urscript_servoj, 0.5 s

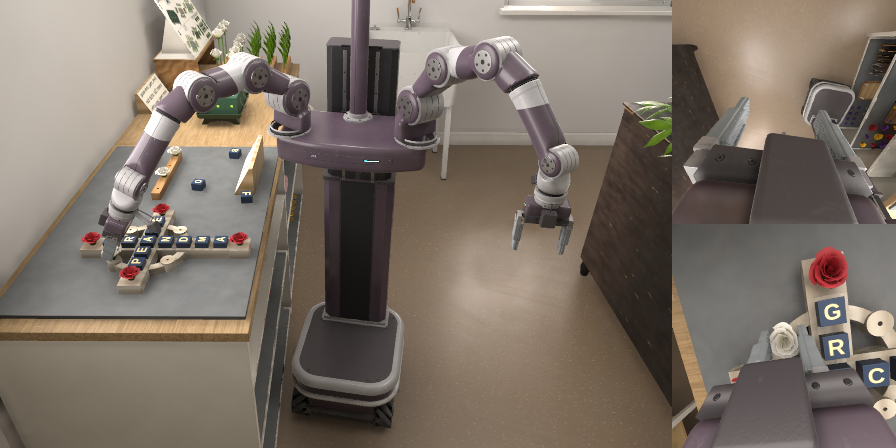R joints 35 55 26 56 -36 30 75, 490 -569 70, 8 -41 -91, -98 -18 0, 38. L joints 43 36 21 78 0 45 -43, 398 503 160, 0 0 -100, 0 -100 0, 94. Torso joints 822. Base. Camera 1554 223 932, -82 -15 -55, -18 98 0
servoj([0.6110, 0.9514, 0.4620, 0.9770, -0.6368, 0.5187, 1.3059]) # right
rq_move(152) # right
servoj([0.7517, 0.6223, 0.3719, 1.3631, 0.0008, 0.7852, -0.7522]) # left
rq_move(0) # left
set_torso([0.822])
set_base([0.000, 0.000, 0.0000])

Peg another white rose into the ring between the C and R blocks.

servoj([0.6136, 0.9654, 0.4650, 0.9697, -0.6366, 0.5045, 1.3090]) # right
rq_move(103) # right
